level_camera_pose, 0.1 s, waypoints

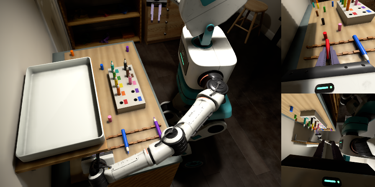R 94 660 1132, -8 37 -92, 100 0 -8, 31. L -199 898 411, -21 61 76, 96 0 27, 17. Base. Camera 929, 0 77 64, 100 0 0
R523665533492537408600500492031 L450725353479561576596500527017 B500500500

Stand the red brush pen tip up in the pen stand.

R523665533492537408600499491031 L460715356479561576596500527000
